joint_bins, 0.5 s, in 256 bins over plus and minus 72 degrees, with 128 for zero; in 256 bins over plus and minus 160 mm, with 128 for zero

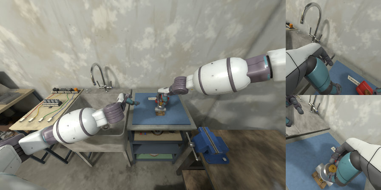R joints 126 26 -133 102 -115 26 -121, 728 2 140, 0 1 -100, 80 59 0, 29, tips 21 33 153, 34 82 154, 9 83 155. L joints 42 55 -44 133 1 -76 136, 655 204 191, 67 -49 -57, -58 -81 1, 45, tips 21 -13 153, 21 -103 155, 9 -55 92. Torso joints 527. Camera 163 19 654, 76 18 -62, 23 -97 0

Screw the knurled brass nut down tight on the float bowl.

123 132 135 128 126 135 126 36 128 132 128 128 121 128 129 125 128 128 128 128 128 128 128 128 95 128 128 128 128 128 128 128 128 128 128
